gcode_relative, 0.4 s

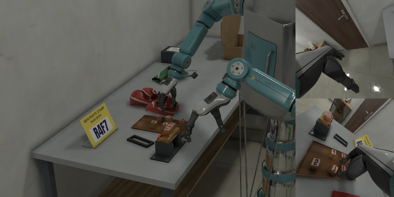R 323 -431 78, 0 -1 -100, 94 35 0, 19, tips 15 23 124, 15 71 125, 6 43 74. L 438 243 287, 0 0 -100, -100 0 0, 96, tips 15 12 123, 21 -106 124, 4 -106 125. Base. Camera 998 1490 984, -27 -88 -39, -95 31 -5

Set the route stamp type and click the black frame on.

T1 G91 G1 X-1.1 Y4.2 Z-36.5 A0.0 B0.0 C0.0 S19.5
